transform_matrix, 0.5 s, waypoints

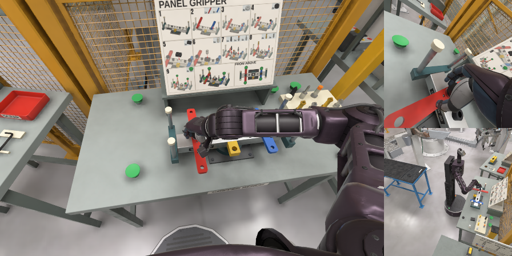R 417 -62 106, 1 0 -100, 82 58 0, 43, tips 13 11 104, 20 67 106, 7 65 105, -8 34 55, -18 32 50. Base. Head -8 55. Camera 120 -10 604, 57 -8 -82, -14 -99 0
matrix: -0.576 0.817 0.006 0.417 0.817 0.576 0.000 -0.062 -0.003 0.005 -1.000 0.106; gripper: 0.043; thumb: 0.013 0.011 0.104; index: 0.020 0.067 0.106; middle: 0.007 0.065 0.105; ring: -0.008 0.034 0.055; little: -0.018 0.032 0.050
base: 0.000 0.000 0.000
head: -0.141 0.959

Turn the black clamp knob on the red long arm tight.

matrix: -0.569 0.822 0.005 0.444 0.822 0.569 0.001 -0.106 -0.002 0.005 -1.000 0.104; gripper: 0.046; index: 0.020 0.068 0.105; middle: 0.006 0.069 0.106; ring: -0.008 0.034 0.054; little: -0.018 0.032 0.049
head: -0.139 0.959
